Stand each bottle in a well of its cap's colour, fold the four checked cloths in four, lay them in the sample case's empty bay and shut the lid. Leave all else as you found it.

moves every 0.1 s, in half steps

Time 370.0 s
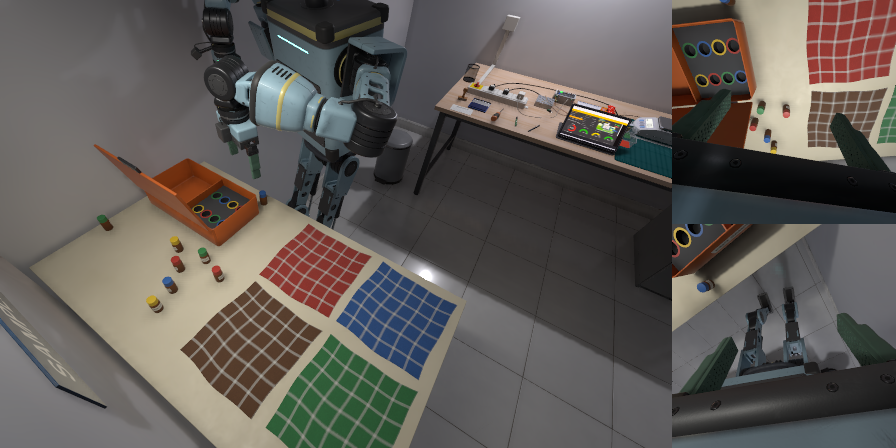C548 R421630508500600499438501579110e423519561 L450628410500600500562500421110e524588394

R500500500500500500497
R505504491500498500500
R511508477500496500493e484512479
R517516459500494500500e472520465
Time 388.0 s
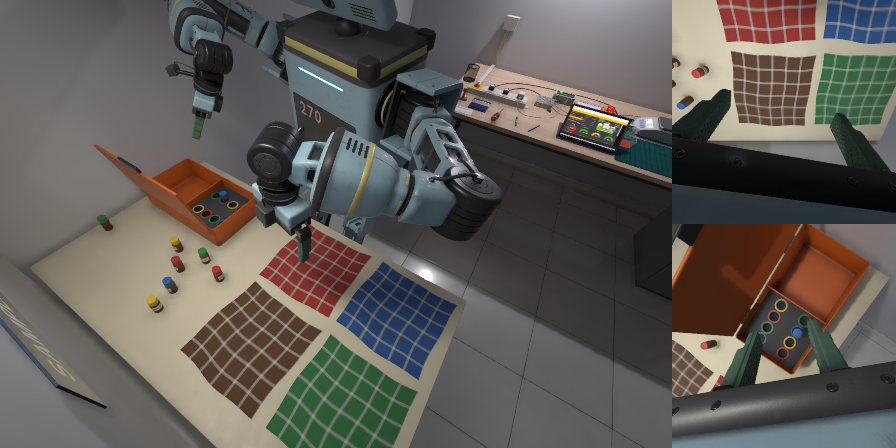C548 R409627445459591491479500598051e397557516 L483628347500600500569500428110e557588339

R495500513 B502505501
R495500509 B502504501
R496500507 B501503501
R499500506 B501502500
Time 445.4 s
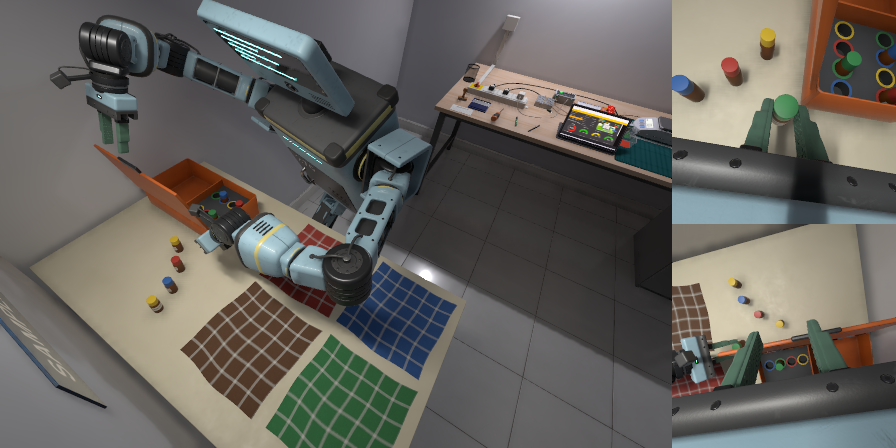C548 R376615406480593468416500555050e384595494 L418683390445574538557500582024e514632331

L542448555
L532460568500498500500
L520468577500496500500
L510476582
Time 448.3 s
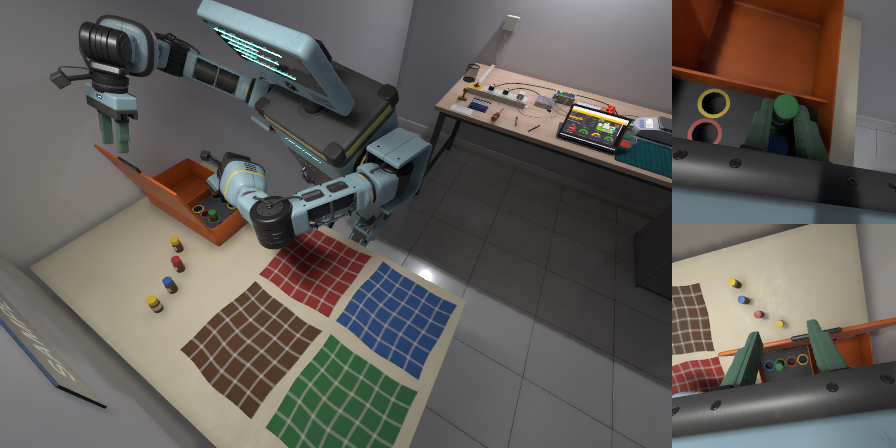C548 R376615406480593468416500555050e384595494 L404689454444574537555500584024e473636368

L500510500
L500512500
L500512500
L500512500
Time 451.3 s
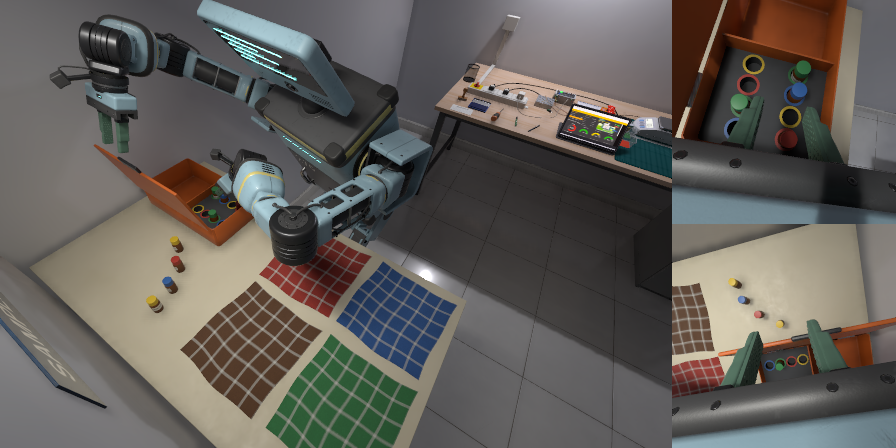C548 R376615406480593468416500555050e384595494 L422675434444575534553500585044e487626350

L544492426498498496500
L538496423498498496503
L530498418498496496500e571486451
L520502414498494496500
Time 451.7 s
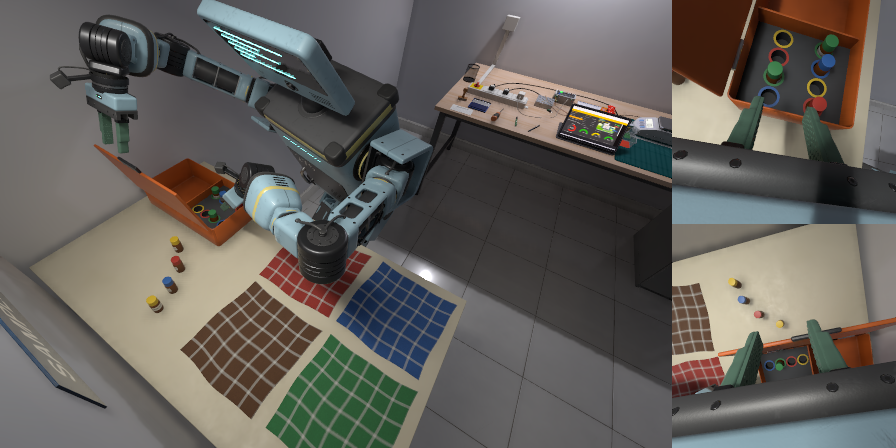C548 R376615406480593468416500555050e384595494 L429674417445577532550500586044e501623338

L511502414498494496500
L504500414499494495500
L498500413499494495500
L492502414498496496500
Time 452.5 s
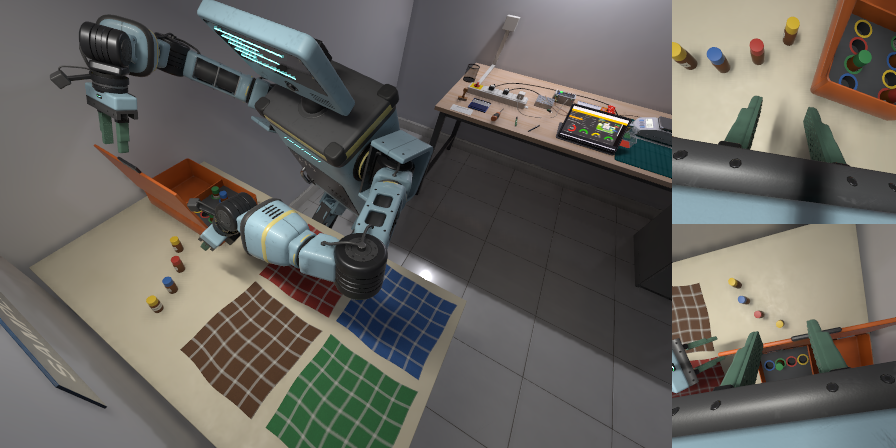C548 R377615406480593468416500555050e384595494 L423674381448582524542500591047e519622330

L450508431497490494500
L448510430497490494500
L447514432497490494500e467502513
L446516434497490494500
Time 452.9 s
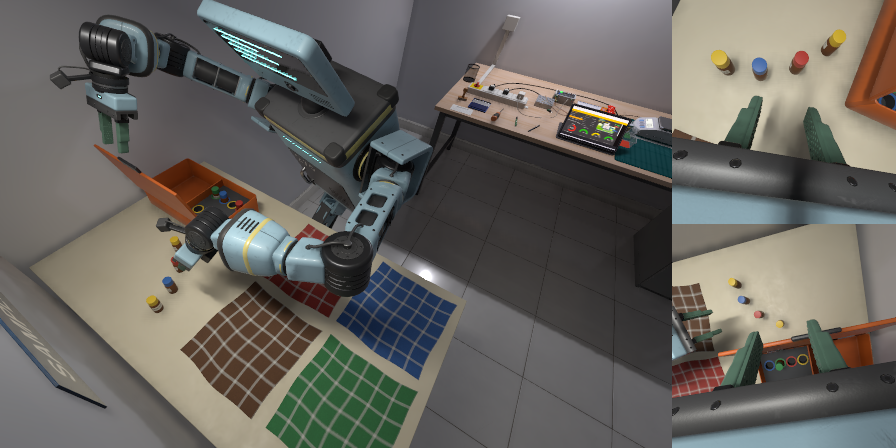C548 R376615406480593468416500555050e384595494 L412677366451585519536500593047e513624332

L444518437497490494500
L443520439497492494500
L444528446
L447534455
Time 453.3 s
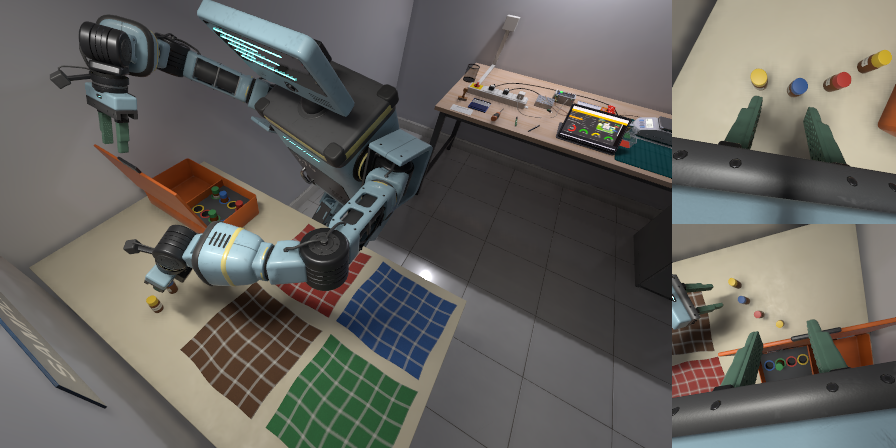C548 R376615406480593468416500555050e384595494 L400682353453587516532500595047e503628337

L453536465499498502500
L462530473
L472524481
L479516488
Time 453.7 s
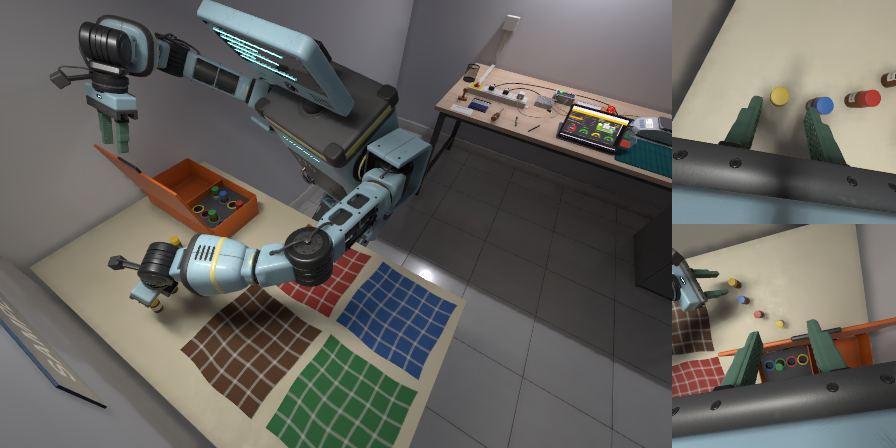C548 R376615406480593468416500555050e384595494 L392688348453587515531500595047e495633342

L489510496
hold
hold
hold
L497508501
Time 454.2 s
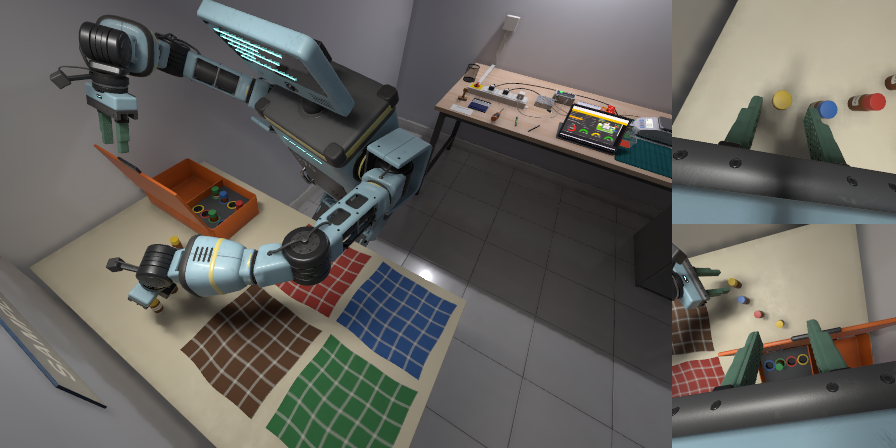C548 R377615406480593468416500555050e384595494 L391689347452587515531500595047e494634344

L495520501
L491532504
L488540505
L489538503
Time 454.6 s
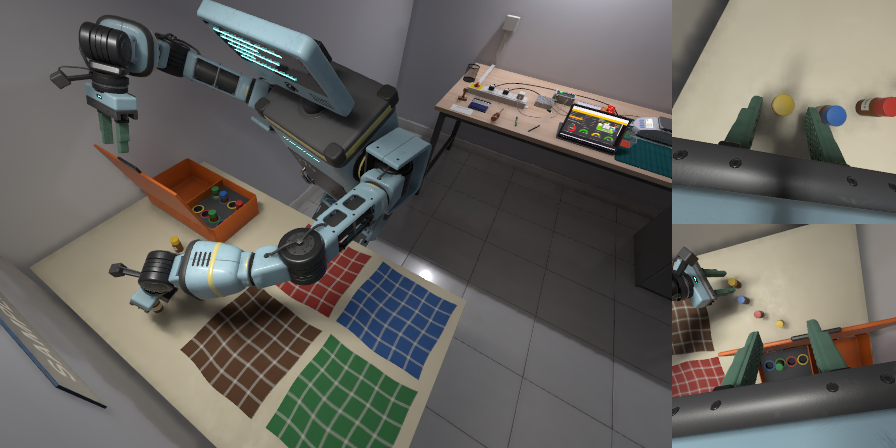C548 R376615406480593468416500555050e384595494 L389696348453587515531500595047e491638346

L491532504
L492522502
L495516501
hold
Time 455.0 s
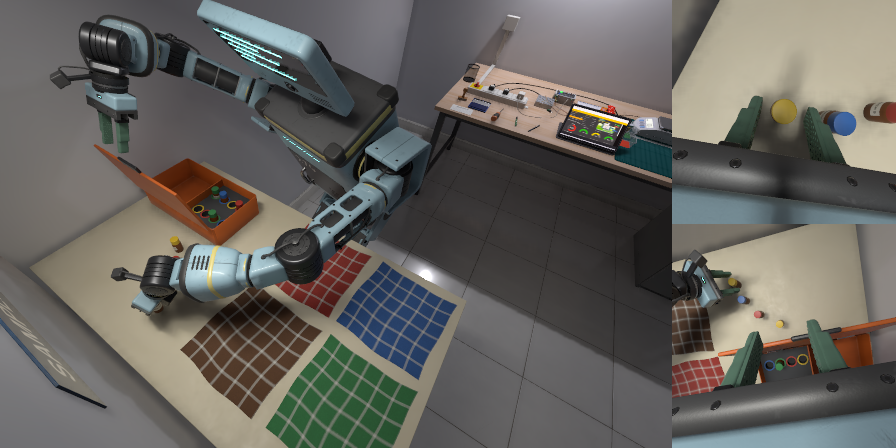C548 R376615406480593468416500555050e384595494 L388701349453587515531500595047e489641348

L500504500
L500500500500500500496
hold
L500500500500500500496
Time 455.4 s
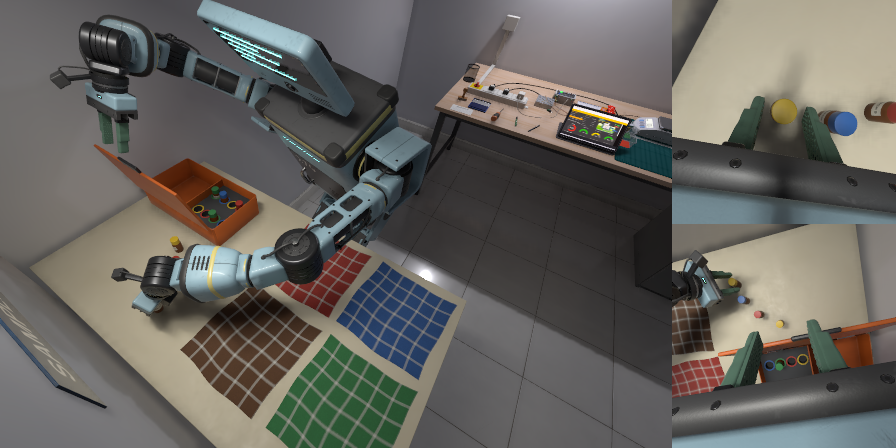C548 R376615406480593468416500555050e384595494 L388701349453587515531500595039e489641348

hold
L500500500500500500496
hold
L500500500500500500496
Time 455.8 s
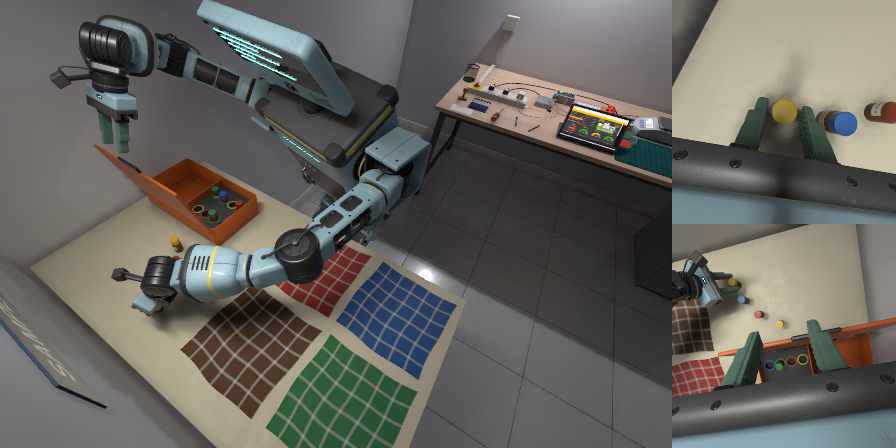C548 R376615406480593468416500555050e384595494 L388701349453587515531500595031e489641348

hold
L500500500500500500496
hold
L500500500500500500496
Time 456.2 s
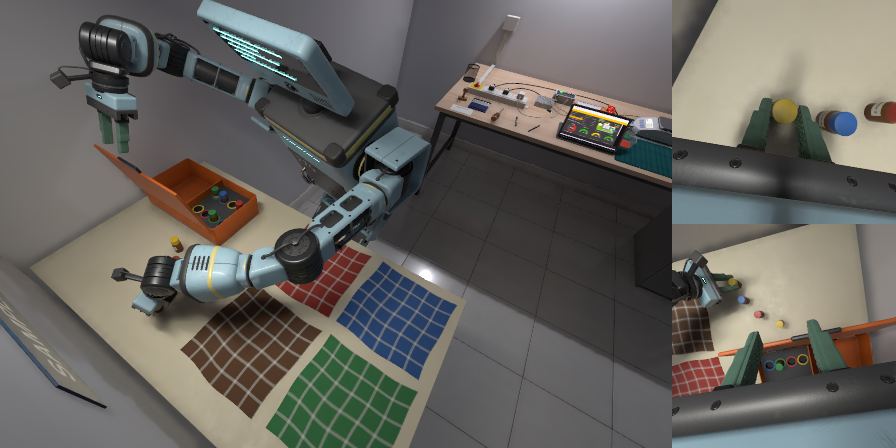C548 R376615406480593468416500555050e384595494 L388701349452587515531500595025e489641348

hold
L500500500500500500496
hold
L498500499500500500496
hold
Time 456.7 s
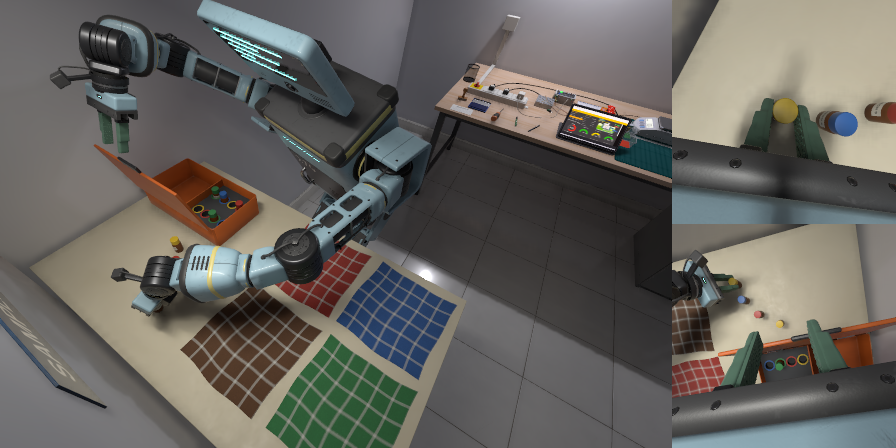C548 R376615406480593468416500555050e384595494 L387701349453587515531501595024e489641348

L500500500
hold
hold
L503484499
L505464499
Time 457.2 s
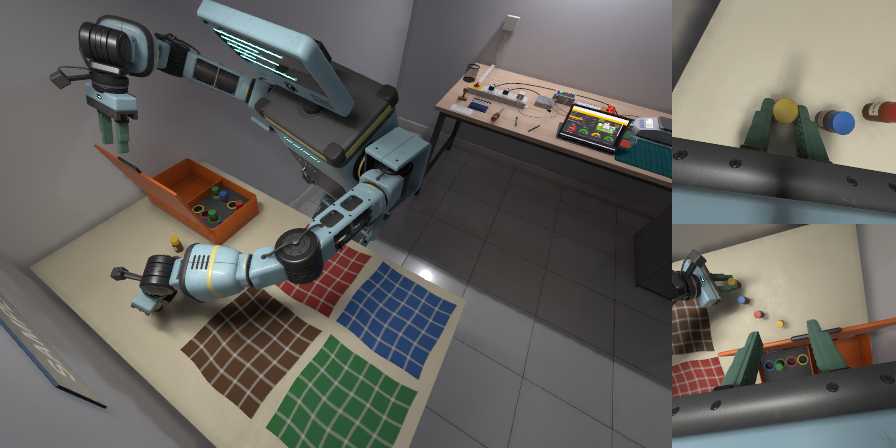C548 R376615406480593468416500555050e384595494 L388699348452587515531501595024e489641348

L511442497
L519432499
L535432507
L552442519e551454460
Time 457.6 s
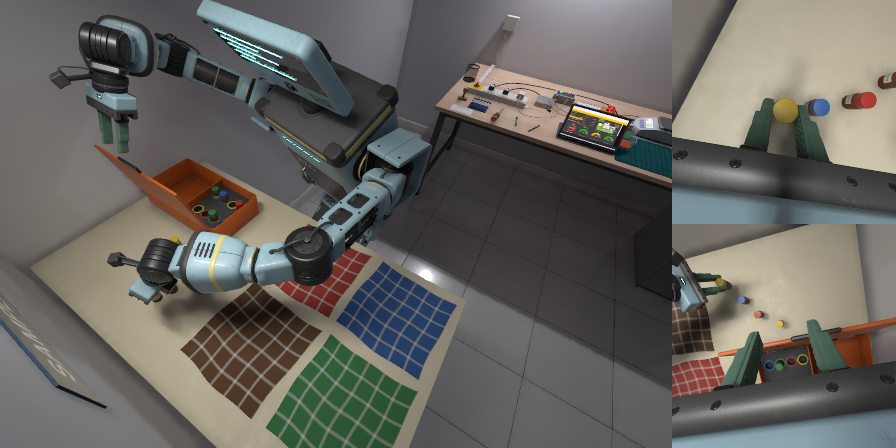C548 R376615406480593468416500555050e384595494 L394685349452587515531501595024e495633343

L562456532e556458461
L565466543e557464466
L564476554
L558478560500502500500
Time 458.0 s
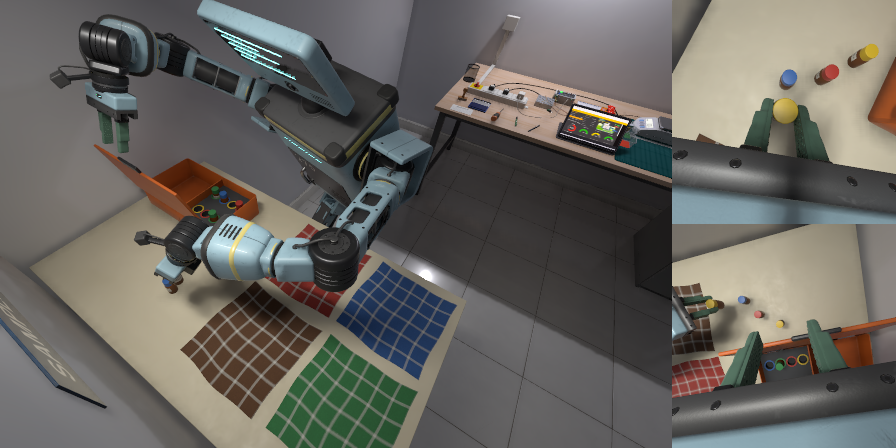C548 R377615406480593468416500555050e384595494 L407678359452587515531501595024e507625335

L555486565501504498500
L554486566501506498500
L553488568500506500500
L552488570500506500500e516480496
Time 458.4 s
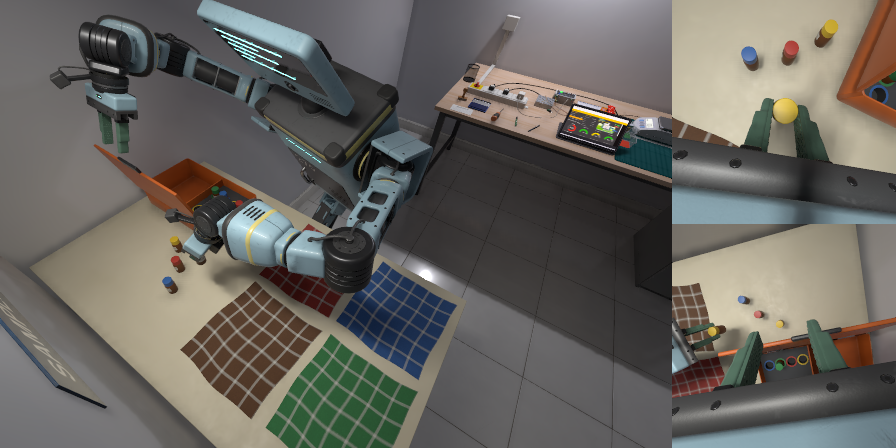C548 R376615406480593468416500555050e384595494 L419675374453587517535501594024e513621332

L551490572e513476498
L548492572501506498500e507480500
L542492574500506500500
L533494578500506500500
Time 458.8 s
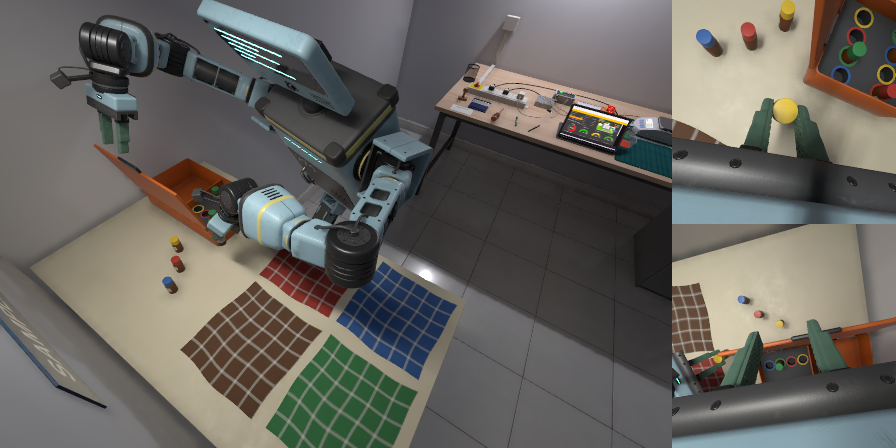C548 R376615406480593468416500555050e384595494 L429673390453587518538501592024e515616333

L521492582500508500500
L509494587501508498500
L498494587501506498500e443482534
L485496584500506500500
